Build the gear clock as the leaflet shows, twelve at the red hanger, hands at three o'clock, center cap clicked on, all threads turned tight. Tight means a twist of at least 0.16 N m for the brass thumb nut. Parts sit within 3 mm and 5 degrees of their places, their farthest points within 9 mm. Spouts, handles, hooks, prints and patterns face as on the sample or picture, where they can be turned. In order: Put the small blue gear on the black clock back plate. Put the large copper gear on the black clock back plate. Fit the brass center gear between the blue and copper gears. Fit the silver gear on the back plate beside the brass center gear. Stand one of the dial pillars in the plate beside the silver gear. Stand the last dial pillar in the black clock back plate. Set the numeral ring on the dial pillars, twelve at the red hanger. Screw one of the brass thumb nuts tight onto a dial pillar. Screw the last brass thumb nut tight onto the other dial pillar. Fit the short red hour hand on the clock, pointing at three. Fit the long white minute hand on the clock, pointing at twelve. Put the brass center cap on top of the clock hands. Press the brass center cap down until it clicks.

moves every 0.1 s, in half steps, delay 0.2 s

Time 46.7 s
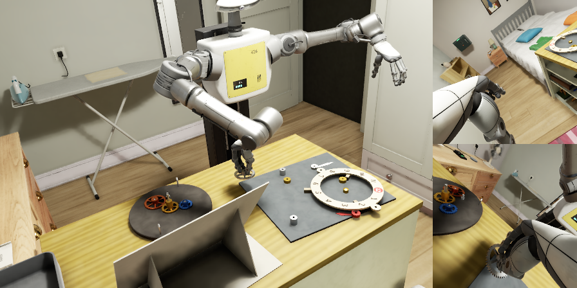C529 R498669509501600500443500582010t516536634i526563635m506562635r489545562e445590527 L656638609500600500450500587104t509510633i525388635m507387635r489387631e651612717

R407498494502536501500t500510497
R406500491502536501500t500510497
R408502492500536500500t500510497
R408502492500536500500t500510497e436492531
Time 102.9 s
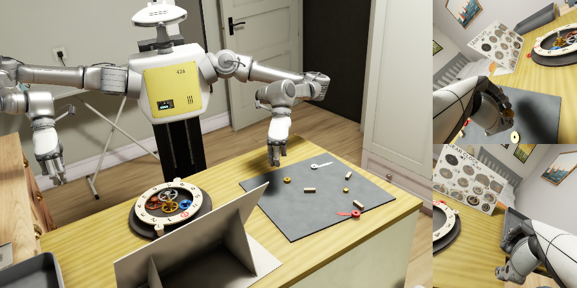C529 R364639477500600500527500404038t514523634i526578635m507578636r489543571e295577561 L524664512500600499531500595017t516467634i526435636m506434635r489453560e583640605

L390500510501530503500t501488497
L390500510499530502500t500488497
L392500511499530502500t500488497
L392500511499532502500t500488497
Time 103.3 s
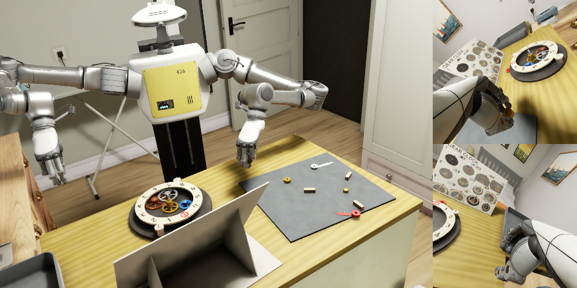C529 R364639477500600500527500404038t514523634i526578635m507578636r489543571e295577561 L501664514501600500551500586017t516467634i526435636m506434635r489453560e577645590

L392500511500530500500t500488497
L392502511500530500500t500488497e442516420
L390500510499530502500t500488497
L393500509501530503500t500488497
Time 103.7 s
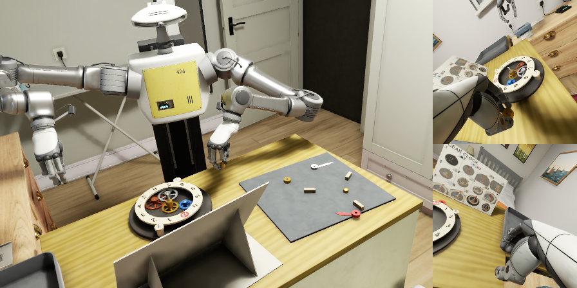C529 R364639477500600500527500404038t514523634i526578635m507578636r489543571e295577561 L477664516501600500569500572017t516467634i526435636m506434635r489453560e566648574

L394502512501530503500t500488497
L395506513499528502500t500488497
L405516511499520502500t500488496
L420526507499512502500t500488496
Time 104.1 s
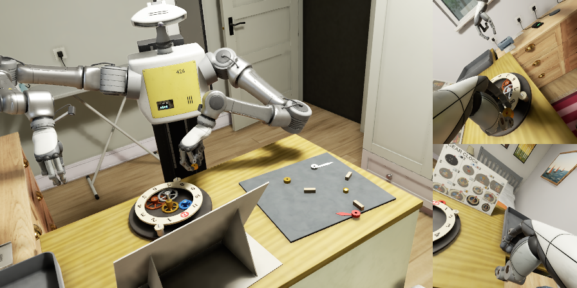C529 R364639477501600500527500404038t514523634i526578635m507578636r489543571e295577561 L454664517501600500583500556017t516467634i526435636m506434635r489453560e551650559

L450534506499506502500t500488496
L478536505t500488497
L496526504t500488497
Lt500488497
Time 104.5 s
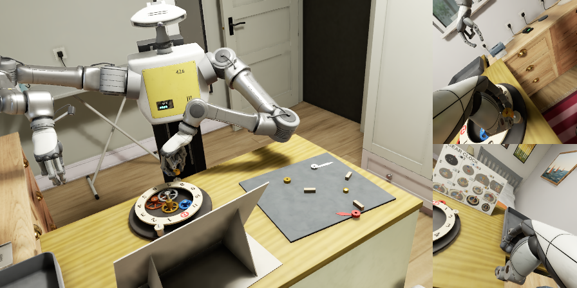C529 R364639477501600500527500404038t514523634i526578635m507578636r489543571e295577561 L442671518500600500586500551017t516467634i526435636m506433635r489453560e542655555

Lt500488497
Lt500488497
Lt500488497
L502504501t500488497
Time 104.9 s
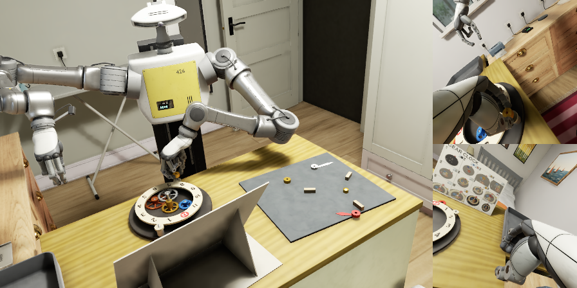C529 R364639477501600500527500404038t514523634i526578635m507578636r489543571e295577561 L442672519500600500586500551017t516467634i526435636m506434635r489453560e542656555

L502506501t500488497
L502508501t500488496
L502510501t500488496
L501510503t500488496
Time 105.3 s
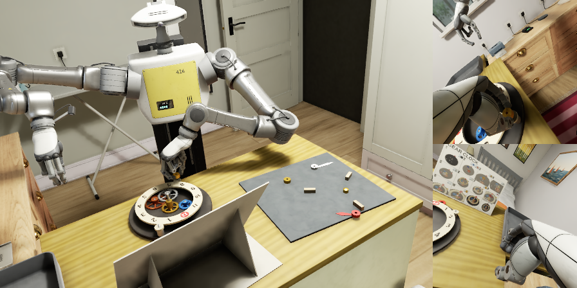C529 R364639477501600500527500404038t514523634i526578635m507578636r489543571e295577561 L442673518500600500586500551017t516467634i526435636m506434635r489453560e542656556

L501510503t500488497
L501510503t500489497
L502508501t499489497
L502506501t500488497
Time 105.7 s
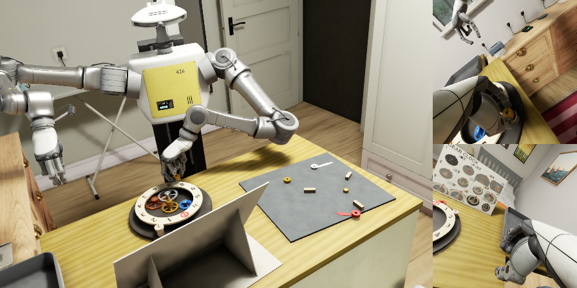C529 R364639477501600500527500404038t514523634i526578635m507578636r489543571e295577561 L442675518500600500586500551017t516467634i526435636m506434635r489453560e542658556

L501502503t500488497m500504499
Lt499488497
L502502501t499488497
Lt499488497
Lt499488497
Lt499488497
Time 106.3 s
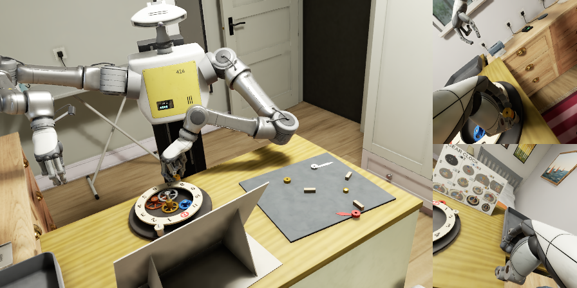C529 R364639477501600500527500404038t514523634i526578635m507578636r489543571e295577561 L442675518500600500586500551017t516467634i526435636m506434635r489453560e542657556

Lt499488497
Lt500494499i499503499m500502499
L502500501501500498500t500501500i500499500m500499500
hold
Lt500501500m500499500
Lt500501500i500499500m500499500
Lt500501500i500498500m500498500
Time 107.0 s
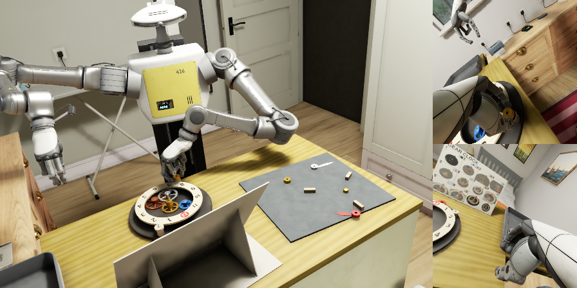C529 R364639477501600500527500404038t514523634i526578635m507578636r489543571e295577561 L442675518501600500586499551021t515469634i526433636m507432636r489453560e542657556

Lt499505500i500494500m500494500r500501501
Li499492500r500502505
L490502506t500503500i499495500r500503507
L476506513t500499500r500503507
L480506508r500501506
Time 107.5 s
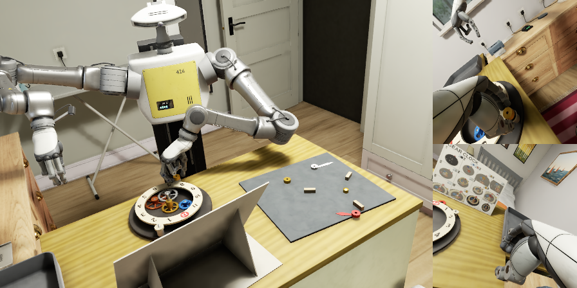C529 R364639477501600500527500404038t514523634i526578635m507578636r489543571e295577561 L441675518501600500586499551032t515474634i526426636m507427636r489455564e541657555

L504504496r500500504
L516502481
L513502473t501496499
L516502481t501496499r500500501
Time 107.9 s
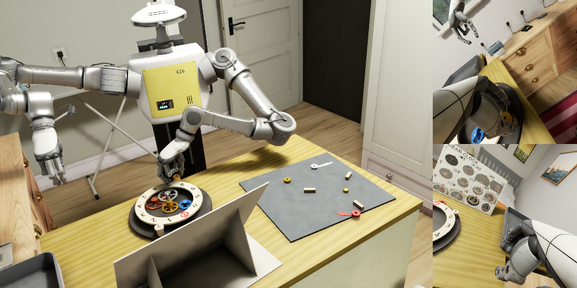C529 R364639477501600500527500404038t514523634i526578635m507578636r489543571e295577561 L440675518501600500586499551033t514475635i525426636m507426636r489456570e540657555

L529502501
L524500519
L507500530t500501500
L489502535
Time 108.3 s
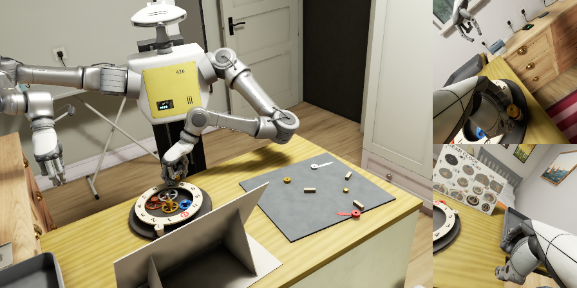C529 R364639477501600500527500404038t514523634i526578635m507578636r489543571e295577561 L444675516501600500586499551029t515471634i525426636m507426636r489456571e544656557

L480502535i500503499
L475502519
L473502496
L485502481
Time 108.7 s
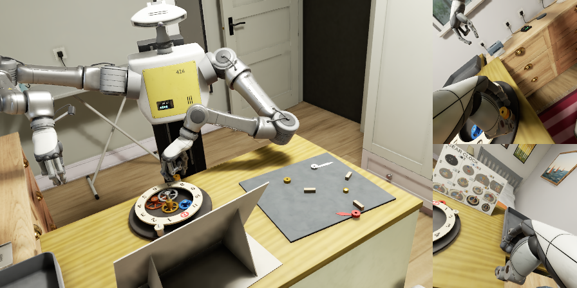C529 R364639477501600500527500404038t514523634i526578635m507578636r489543571e295577561 L441675522501600500586499551030t515472634i525427635m506425636r489456571e541658556

L508502479
L518500478
L513500473
L516500481t501497500
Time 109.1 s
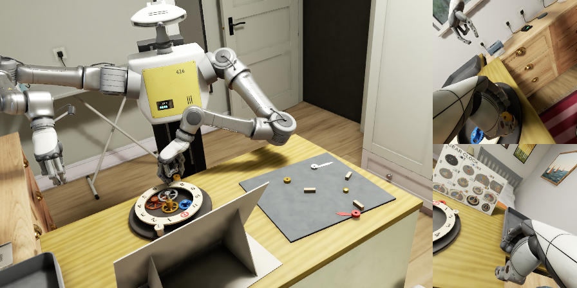C529 R364639477501600500527500404038t514523634i526578635m507578636r489543571e295577561 L440675518501600500586499551032t514475634i525427635m506426636r489456571e540657555

L528502498t501496500
L524502519t500498500
L506500532
L488500537t500501500
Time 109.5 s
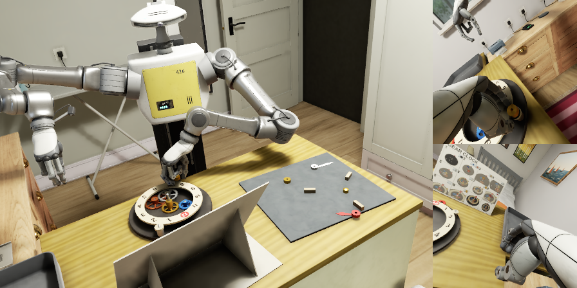C529 R364639477501600500527500404038t514523634i526578635m507578636r489543571e295577561 L444675516501600500586499551029t515471634i525427635m506426636r489456571e544656557

L480502535
L477502520
L473502496
L485502481
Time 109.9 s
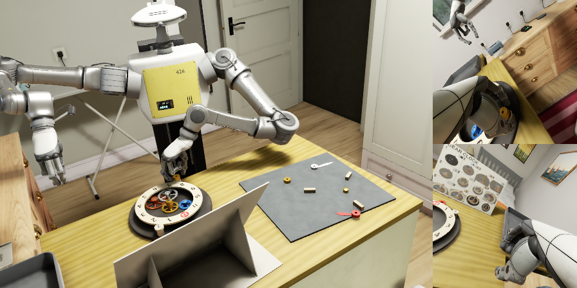C529 R364639477501600500527500404038t514523634i526578635m507578636r489543571e295577561 L441675522501600500586499551030t515472634i525427635m506425636r489456571e542658556

L506502479
L518500478
L514502471
L516502481t501497500
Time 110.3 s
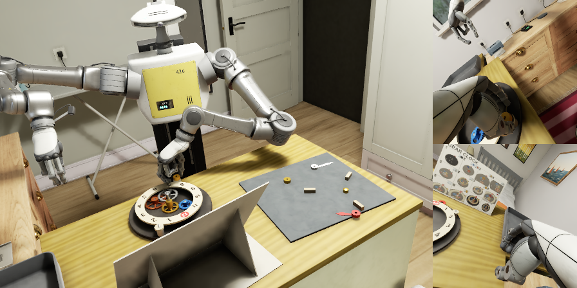C529 R364639477501600500527500404038t514523634i526578635m507578636r489543571e295577561 L440675518501600500586499551032t514475634i525427635m506426636r489456571e541657555

L528502498t501496500
L524500519t500498500
L507500530
L489500535t500501500
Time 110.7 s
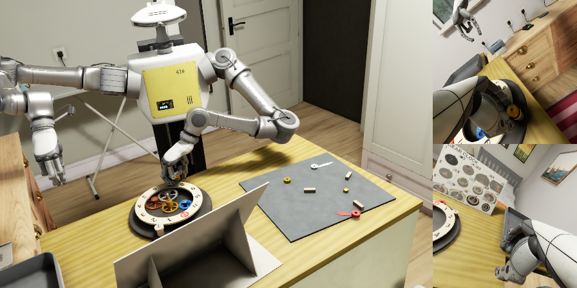C529 R364639477501600500527500404038t514523634i526578635m507578636r489543571e295577561 L444675516501600500586499551029t515471634i525427635m506426636r489456571e544656557

L480502535
L477502520
L473502496
L485502481
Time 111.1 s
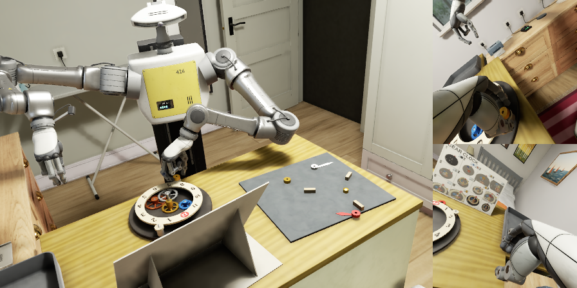C529 R364639477501600500527500404038t514523634i526578635m507578636r489543571e295577561 L441675522501600500586499551030t515472634i525427635m506425636r489456571e542658556

L506502479
L518500478
L514500471
L516502481t501496499
